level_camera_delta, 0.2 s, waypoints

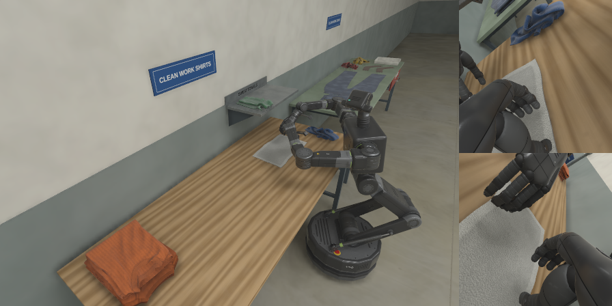R 388 936 1769, -31 94 15, -64 -8 -76, 50, tips 15 14 124, 21 79 125, 4 80 126, -12 80 121, -28 82 110. L 416 965 1591, -1 100 0, -49 -1 -87, 50, tips 15 -14 125, 21 -79 126, 4 -79 125, -13 -80 121, -28 -82 110. Base. Camera 1045, -3 53 85, 100 5 0

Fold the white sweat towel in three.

R490522506499498495501t500500500i500500500m500500500r500500500l500500500 L508510531502502502501t500500500i500500500m500500500r500500500l500500500 B500500500
